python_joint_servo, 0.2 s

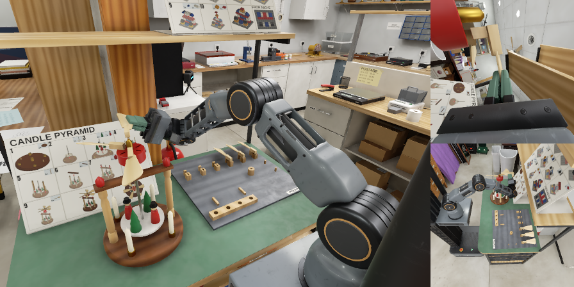R joints -13 53 75 112 101 -46, 579 293 343, -13 91 40, -10 -42 90, 2. Torso joints 586. Base. Camera -103 389 622, 78 -42 -47, -47 -88 2
arm.servo_j([-0.222, 0.928, 1.317, 1.948, 1.766, -0.807])
arm.gripper.move(0.002)
torso.move(0.586)
base.move(0.000, 0.000, 0.000)

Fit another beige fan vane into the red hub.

arm.servo_j([-0.219, 0.934, 1.319, 1.950, 1.765, -0.817])
arm.gripper.move(0.000)
